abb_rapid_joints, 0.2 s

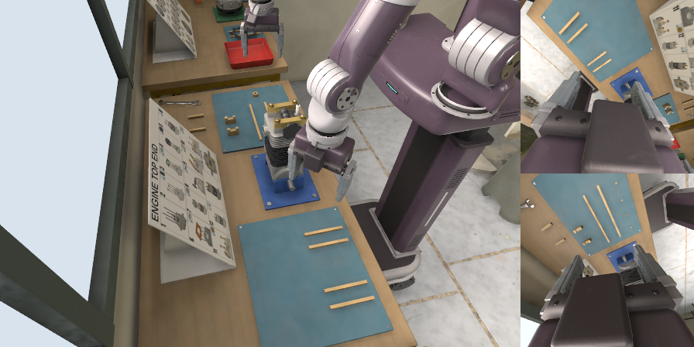R joints 13 13 31 104 1 32 93, 395 -264 285, 0 1 -100, -96 29 1, 94. L joints 13 14 32 103 0 31 31, 398 267 283, 0 0 -100, 70 -72 0, 94. Torso joints 824. Base. Camera 587 657 787, -12 -65 -75, -98 21 -2
T_ROB_R: MoveAbsJ [13.0,13.2,31.4,104.2,0.9,31.6,93.2], vmax, fine, tool0;
T_ROB_R: g_MoveTo 94.0;
T_ROB_L: MoveAbsJ [13.3,13.5,32.1,103.1,0.2,31.0,30.6], vmax, fine, tool0;
T_ROB_L: g_MoveTo 94.0;
Set_torso [824.2];
Set_base [0.0,0.0,0.0];

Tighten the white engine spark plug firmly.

T_ROB_R: MoveAbsJ [13.7,13.6,31.5,103.8,-0.6,31.2,92.3], vmax, fine, tool0;
T_ROB_L: MoveAbsJ [13.3,13.5,32.1,103.1,0.1,31.0,30.7], vmax, fine, tool0;
Set_base [-0.1,0.0,0.0];
